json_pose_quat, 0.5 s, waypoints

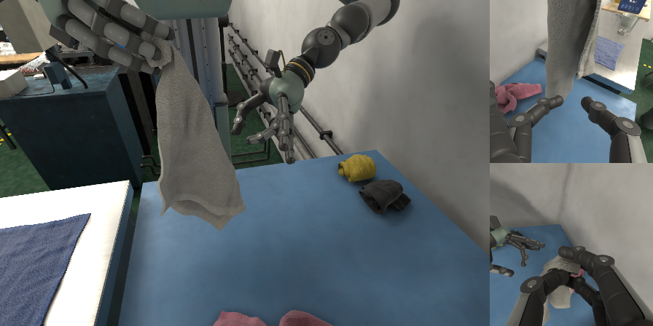R 569 -43 1301, 52 74 -44, 85 -40 34, 0, tips 0 -2 143, 23 -8 141, 0 14 149, -23 -10 141. L 492 82 1121, 41 -75 -52, -88 -48 0, 24, tips 0 23 144, 23 -101 130, 0 -19 145, -23 -100 132. Base. Camera 904 4 1378, -77 14 -62, 19 98 -2
{"right": {"position": [0.569, -0.043, 1.301], "rotation": [0.151, -0.664, -0.528, -0.508], "gripper": 0.000, "thumb": [0.000, -0.002, 0.143], "index": [0.023, -0.008, 0.141], "middle": [0.000, 0.014, 0.149], "ring": [-0.023, -0.010, 0.141]}, "left": {"position": [0.492, 0.082, 1.121], "rotation": [0.253, 0.749, -0.445, 0.421], "gripper": 0.024, "thumb": [0.000, 0.023, 0.144], "index": [0.023, -0.101, 0.130], "middle": [0.000, -0.019, 0.145], "ring": [-0.023, -0.100, 0.132]}, "base": [0.000, 0.000, 0.000]}

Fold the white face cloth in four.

{"right": {"position": [0.570, -0.043, 1.301], "thumb": [0.000, 0.016, 0.131], "index": [0.023, -0.009, 0.141], "middle": [0.000, -0.008, 0.140], "ring": [-0.023, -0.011, 0.140]}, "left": {"position": [0.494, 0.043, 1.127], "rotation": [0.265, 0.733, -0.448, 0.438], "gripper": 0.034, "thumb": [0.000, 0.027, 0.145], "index": [0.023, -0.102, 0.129], "middle": [0.000, -0.025, 0.147], "ring": [-0.023, -0.104, 0.128]}}
